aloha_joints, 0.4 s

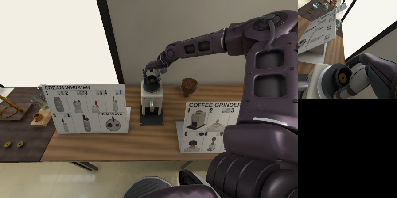R joints 116 48 -141 91 118 -24 -13, 561 -223 274, 0 -1 -100, 81 59 -1, 71, tips 13 -3 105, 20 81 106, 6 81 106, -8 34 53, -19 34 48. Torso joints 727. Base. Head -22 51. Camera 121 -31 702, 58 -23 -78, -37 -93 0
[2.027, 0.841, -2.461, 1.592, 2.054, -0.418, -0.227, 0.89, 0.013, -0.003, 0.105, 0.020, 0.081, 0.106, 0.006, 0.081, 0.106, -0.008, 0.034, 0.053, -0.019, 0.034, 0.048, 0.727, 0.000, 0.000, 0.000, -0.381, 0.894]

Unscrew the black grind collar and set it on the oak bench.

[2.069, 0.818, -2.481, 1.752, 1.228, -0.520, 0.975, 0.87, 0.013, -0.002, 0.105, 0.020, 0.080, 0.106, 0.006, 0.081, 0.106, -0.009, 0.034, 0.055, -0.018, 0.033, 0.049, 0.728, 0.000, 0.000, 0.000, -0.381, 0.894]
